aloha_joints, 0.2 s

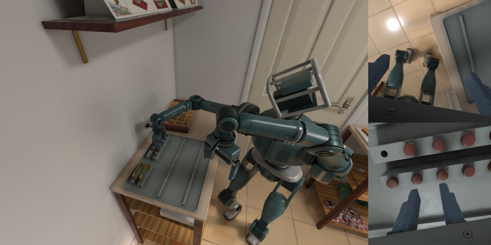R joints 93 71 -93 76 -89 90 -123, 468 -512 79, -1 0 -100, -79 -62 1, 29. L joints 138 -9 -127 46 -28 99 -136, 480 -34 359, 0 0 -100, 0 -100 0, 110. Torso joints 360. Base. Camera 814 199 854, -48 -63 -60, -79 61 -1
[2.414, -0.165, -2.213, 0.803, -0.484, 1.725, -2.378, 1.00, 1.617, 1.242, -1.626, 1.324, -1.554, 1.572, -2.153, 0.27, 0.360, 0.000, 0.000, 0.000]

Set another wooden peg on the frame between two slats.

[2.414, -0.166, -2.212, 0.799, -0.483, 1.728, -2.379, 1.00, 1.641, 1.098, -1.671, 1.170, -1.530, 1.552, -2.165, 0.27, 0.359, 0.000, 0.000, 0.000]
